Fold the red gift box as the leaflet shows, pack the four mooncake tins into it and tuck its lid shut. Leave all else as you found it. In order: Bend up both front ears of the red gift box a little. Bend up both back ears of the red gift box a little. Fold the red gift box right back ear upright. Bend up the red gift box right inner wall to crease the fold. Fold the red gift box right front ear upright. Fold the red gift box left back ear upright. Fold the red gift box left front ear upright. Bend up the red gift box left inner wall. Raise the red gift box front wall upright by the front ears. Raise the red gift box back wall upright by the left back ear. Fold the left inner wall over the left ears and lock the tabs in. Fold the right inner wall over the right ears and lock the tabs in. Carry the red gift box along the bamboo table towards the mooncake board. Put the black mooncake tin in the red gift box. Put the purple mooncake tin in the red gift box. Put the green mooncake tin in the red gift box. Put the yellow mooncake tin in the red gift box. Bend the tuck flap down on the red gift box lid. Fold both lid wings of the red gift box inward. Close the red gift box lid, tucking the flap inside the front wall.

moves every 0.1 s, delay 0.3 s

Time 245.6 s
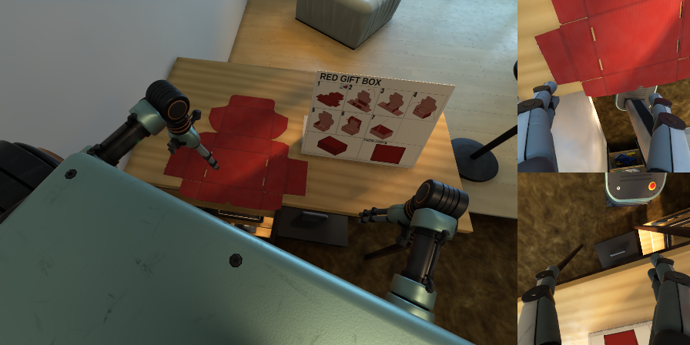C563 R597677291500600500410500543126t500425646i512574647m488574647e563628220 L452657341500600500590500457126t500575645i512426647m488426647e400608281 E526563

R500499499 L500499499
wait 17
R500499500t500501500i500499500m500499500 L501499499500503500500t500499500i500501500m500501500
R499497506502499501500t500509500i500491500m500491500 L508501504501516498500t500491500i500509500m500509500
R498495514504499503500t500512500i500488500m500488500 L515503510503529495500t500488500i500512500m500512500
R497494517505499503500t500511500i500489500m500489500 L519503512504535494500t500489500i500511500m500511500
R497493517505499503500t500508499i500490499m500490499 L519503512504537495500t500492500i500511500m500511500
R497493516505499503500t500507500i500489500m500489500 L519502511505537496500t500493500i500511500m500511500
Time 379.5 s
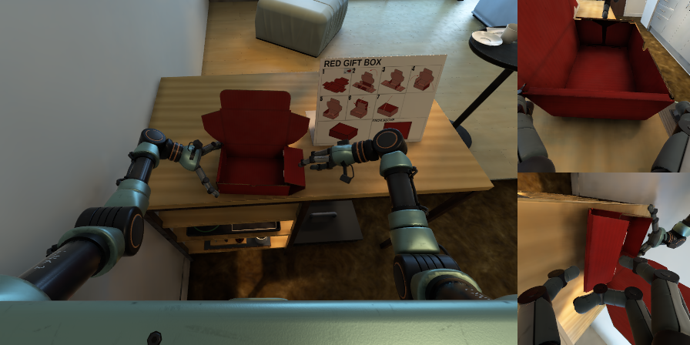C557 R540655354422560518437425480030t500457642i512530646m488478598e581623264 L472668357586551497497500400126t500601626i512398629m488400630e431612283 E500557

L500499498i500506503m500506503
Lt500495505i500498499m500506503
Lt500494505i500497498m500505503
Lt500494505m500505504
Lt500493505m500505504
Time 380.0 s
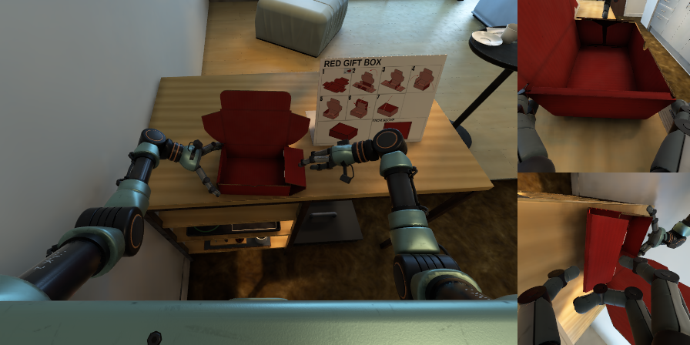C557 R540655354422560518437425480030t500457642i512530646m488478598e581623264 L473668357586551498497500400126t500598630i512403632m488405633e431613283 E500557

Lt500494505m500505504
Lt500494504m500506504
Lt500499501i500500501m500501501
Lt500489505i500507505m500509504
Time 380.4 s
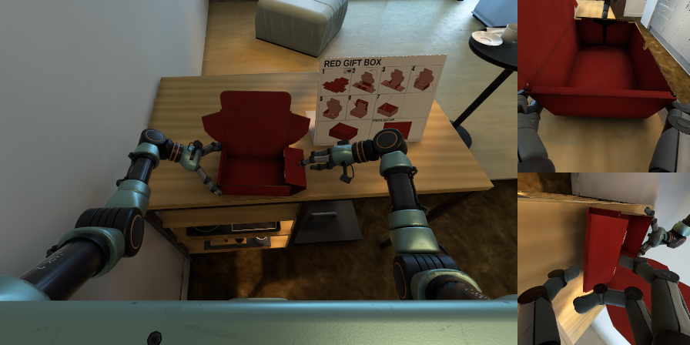C557 R540655354422560518437425480030t500457642i512530646m488478598e581623264 L472668357586551498497500400126t500591635i512401631m488410637e431613283 E500557

Lt500477509i500516510m500519508
Lt500463511i500526513m500530510
Lt500465511i500522511m500532511
Lt500464510i500522510m500536512
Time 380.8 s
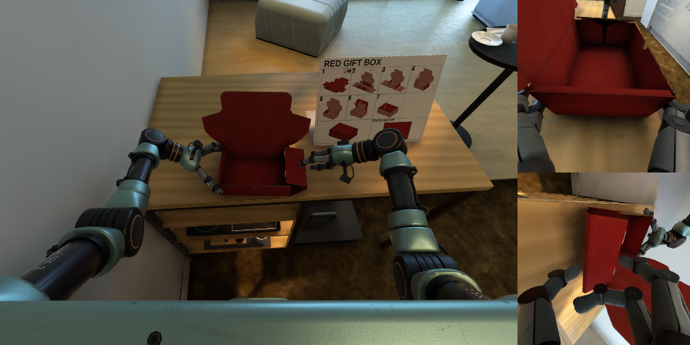C557 R540655354422560518437425480030t500457642i512530646m488478598e581623264 L472668357586551498497500400126t500587638i512402632m488412638e431613283 E500557

Rt500501499 Lt500465506i500527509m500530508
Lt500472500i500527507m500525503
Rt500503497 Lt500477498i500525506m500519501
Lt500482494i500523505m500517497
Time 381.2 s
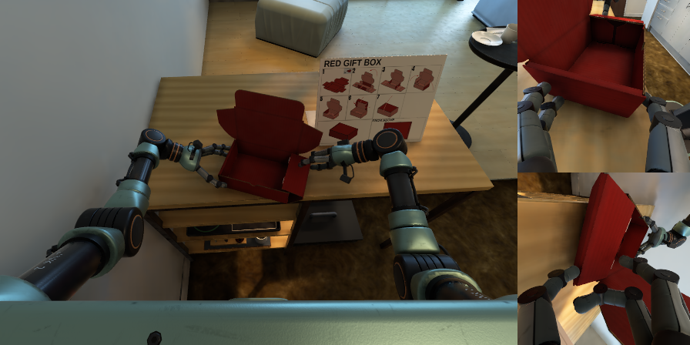C557 R540655354422560518437425480030t500457642i512530646m488478598e581623264 L472668357586551498497500400107t500555649i512424644m488439648e431613283 E500557

Rt500502497 Lt500487494i500519504m500512496
Rt500502497 Lt500482489i500526496m500518492
Rt500503497 Lt500475486i500540487m500528489
Rt500505497 Lt500473485m500528489
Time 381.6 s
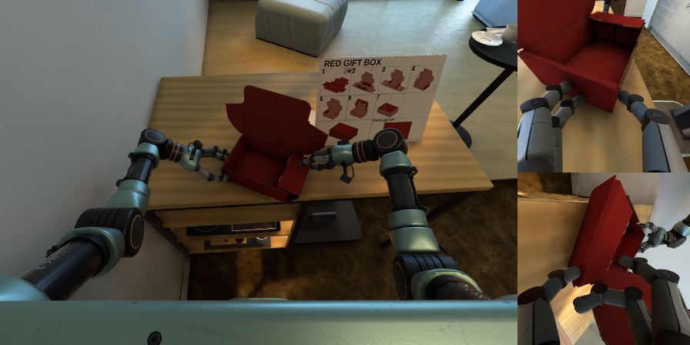C557 R540655354422560518437425480028t500459640i512530646m488478598e581623264 L472668357586551498497500400054t500528649i512448651m488464651e431613283 E500557

Rt500506499 Lt500477490i500527489m500525492
Rt500505501 Lt500492499i500508497m500511498
Rt500503504 Lt500494501i500505500m500510499
Rt500499506 Lt500490497i500507499m500514495
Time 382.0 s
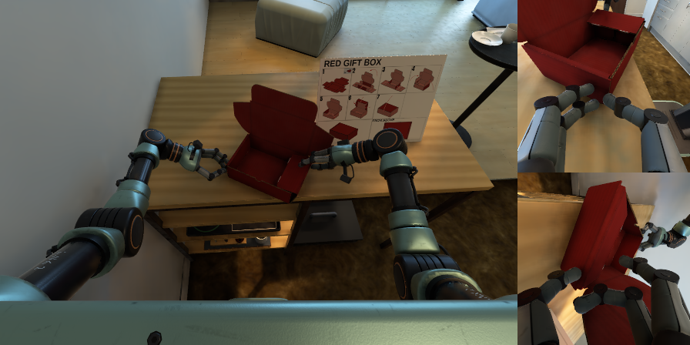C557 R540655354422560518437425480026t500461636i512530646m488478598e581623264 L472668357586551498497500400000t500503635i512484643m488491640e431613283 E500557

Rt500494507 Lt500513510i500493506m500494505
Rt500489506 Lt500510509i500495505m500497504
Rt500487503 Lt500508507i500497504m500498503
Rt500489498 Lt500502503i500501502m500502501
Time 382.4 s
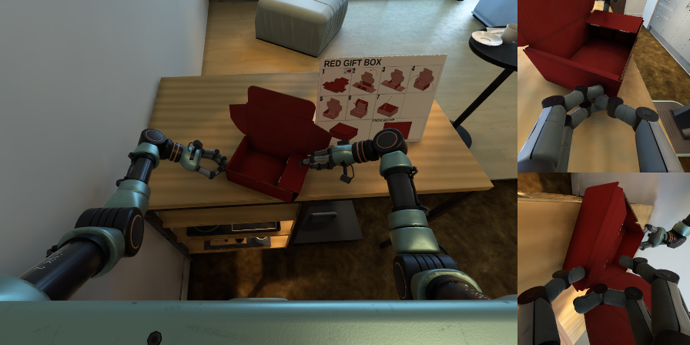C557 R540655354422560518437425480022t500465639i512530646m488478598e581623264 L472668357586551498497500400000t500497637i512492641m488496642e431613283 E500557

Rt500493495 Li500503501m500504501
Rt500497496 Li500504500
Rt500498497 Li500505500
Rt500497498 Li500505500
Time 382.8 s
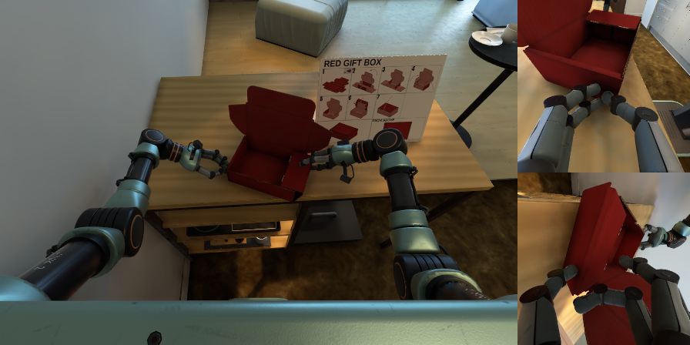C557 R540655354422560518437425480036t500451644i512530646m488478598e581623264 L472668357586551498497500400000t500506645i512487646m488493646e431613283 E500557

Rt500497498 Lt500499500i500505500m500501499
Rt500497498 Lt500489494i500508496m500509495
Rt500497498 Lt500480488i500514492m500516491
Lt500476485i500515491m500518490
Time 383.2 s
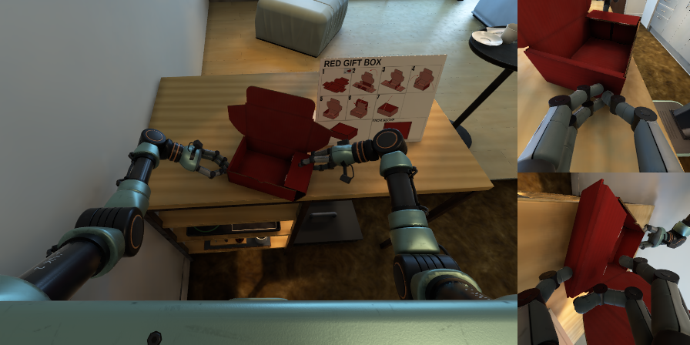C557 R540655354422560518437425480040t500447640i512530646m488478598e581623264 L472668357586551498497500400000t500506646i512492647m488495647e431613283 E500557

Rt500500498 Lt500511500i500487501m500488500
Rt500501499 Lt500521503i500485502
Lt500521503i500484502m500486501
Rt500501500 Lt500524503i500483502m500483502
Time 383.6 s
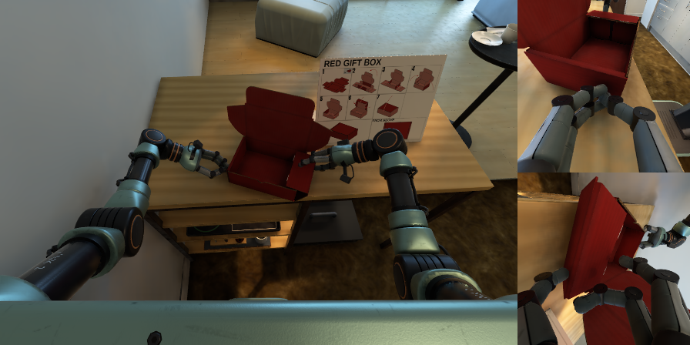C557 R540655354422560518437425480044t500443637i512530646m488478598e581623264 L472668357586551498497500400000t500501643i512497645m488498645e431613283 E500557

Rt500502499 Lt500524501i500483501m500482502
Lt500524499i500482500m500482501
Rt500501500 Lt500524498i500484500m500482500
Rt500502500 Lt500523495m500487499
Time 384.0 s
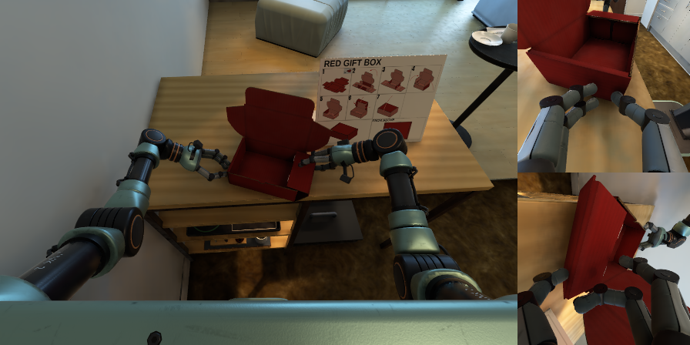C557 R540655354422560518437425480044t500443636i512530646m488478598e581623264 L472668357586551497497500400023t500522646i512480647m488483646e431613283 E500557

Lt500507499
Rt500503499 Lt500494501
Rt500503499 Lt500488502
Rt500503499 Lm500499500
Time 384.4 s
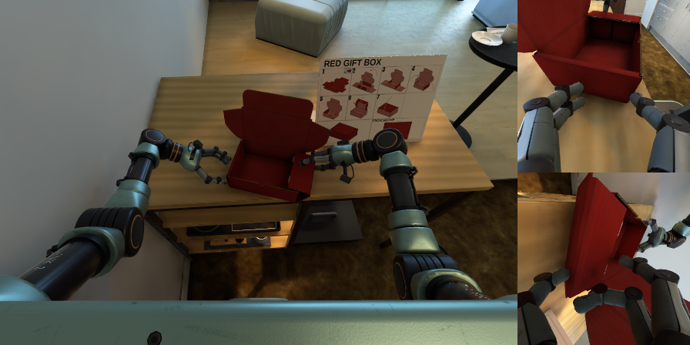C557 R540655354422560518437425480042t500444636i512530646m488478598e581623264 L472668357586551497497500400071t500551644i512462647m488463647e431613283 E500557

Rt500503499 Lt500495500
R504497498t500503499 L499488502502503502500t500494501
R510493496 L497472507504507505500t500493501
R514489495 L502467509505511508500t500497501
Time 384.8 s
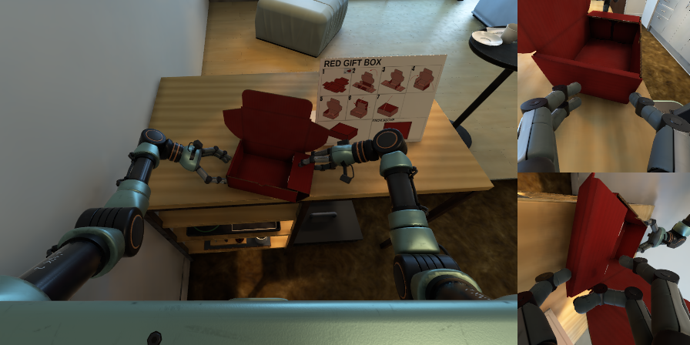C557 R540655354422560518437425480040t500447635i512530646m488478598e581623264 L472668357586551497497500400068t500545645i512460647m488459646e431613283 E500557

R514487495 L512471508506513510500t500500501
R510491497 L521478506507513510500t500503500
R505497499500499501500 L527483505507514510500
R500501500 L522494503505511508500t500502499
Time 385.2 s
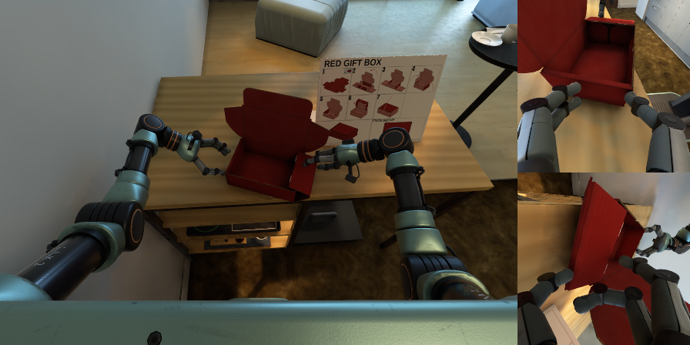C557 R544653353422560518437425480037t500450634i512530646m488478598e585622263 L472659360581558492487505401062t500539646i512460647m488459646e433610287 E500557

R499502500 L510506501
R499502500 L500513498
R498501500 L498511498
R498501500 L497506497500498500500
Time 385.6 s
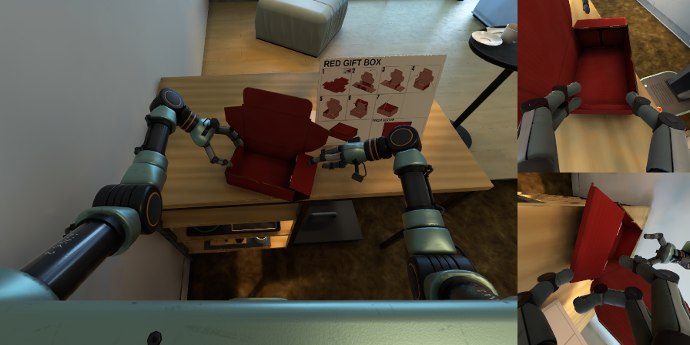C557 R546651353422559517438424480036t500450634i512530646m488478598e586621263 L481653363570569484468510406065t500542646i512460647m488459646e441605293 E500557

R499502501 L495502495500496500500
R500502501 L492502492500493500500
R499502501 L489501490500491500500m500501501
R499502500 L487500488499489500500m500502501
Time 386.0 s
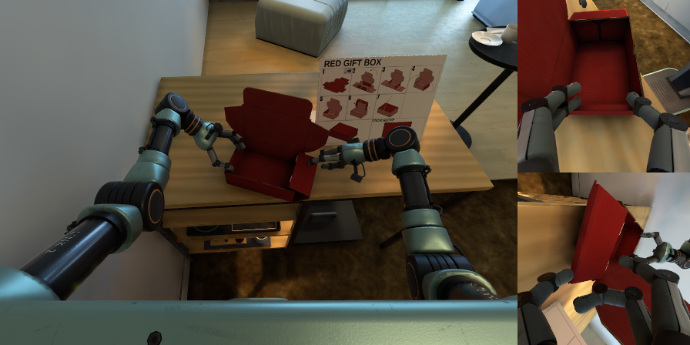C557 R546652353422560517438424480036t500450634i512530646m488478598e586621263 L482657362570570484468511406066t500542645i512460647m488459646e442605293 E500557

R499502500 L488499487499489500500m500503501
R499502500 L491499489500491500500m500503500
R499502501 L493499492500493499500m500502499
R500502501500499500500 L497497495m500501498
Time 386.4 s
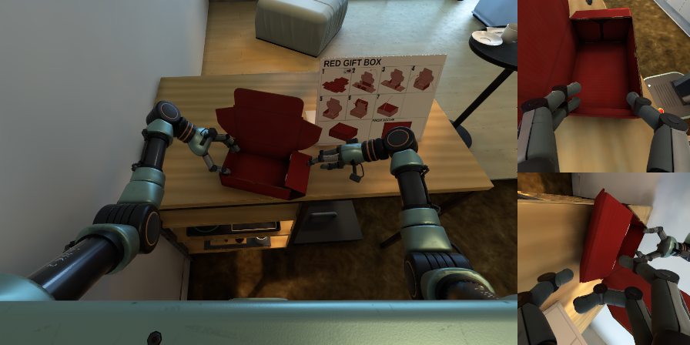C557 R546654354421559517438424480036t500450634i512530646m488478598e586621264 L478658359571570493480510403066t500542645i512460647m488458647e438613283 E500557

R500502501 L499493499500500500500m500499498
R500502500 L501490501m500498499
R500502500 L501488500m500498500
R500501500 L500490498m500499501
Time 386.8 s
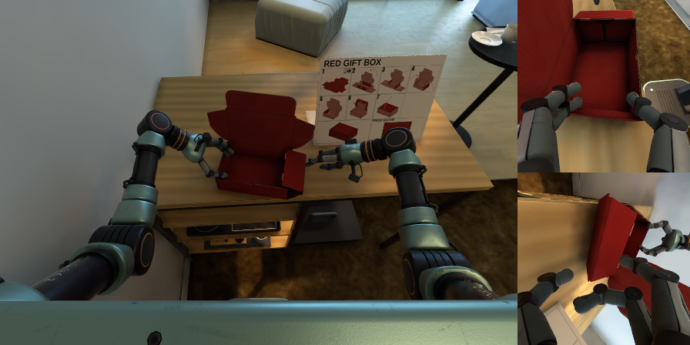C557 R546655355421559517438424479036t500450634i512530646m488478598e585621265 L475658356572570500490510401065t500542645i512460647m488461646e436618276 E500557

hold
hold
L500499499
hold
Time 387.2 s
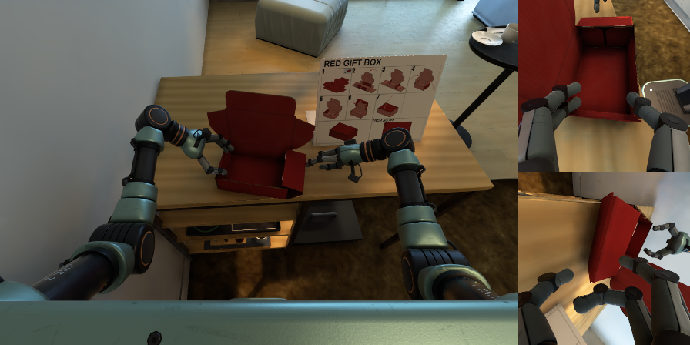C557 R546656355421559517438424479036t500450634i512530646m488478598e584621266 L475653356572570500489511401066t500542645i512460647m488459646e436618277 E500557

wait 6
L516495501500501505500
L532493503500503509500
L538498504500503511500
R501499499 L533507502500502510500
